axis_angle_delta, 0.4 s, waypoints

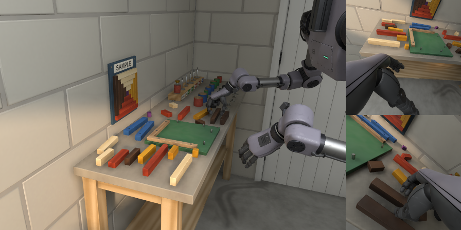R 386 -432 874, 0 0 -100, 99 -16 0, 39, tips 15 20 124, 23 74 125, 5 74 125, -11 40 66, -27 37 60. L 236 68 929, -19 -63 -75, -96 -5 28, 96, tips 15 12 123, 26 -105 124, 5 -106 125, -16 -106 122, -40 -102 103. Base. Camera 407 976 1387, 14 -92 -36, -99 -15 2

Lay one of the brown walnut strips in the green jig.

right position: 0.0 0.0 -0.4; rotation: -0.18 0.01 -0.98 0.3; gripper: 3.9; thumb: 0.0 0.1 0.0; index: 0.0 0.0 0.0; middle: 0.0 0.0 0.0; ring: 0.0 0.0 0.1; little: 0.0 0.0 0.0
left position: 0.0 0.0 0.0
base: 0.0 0.0 0.0
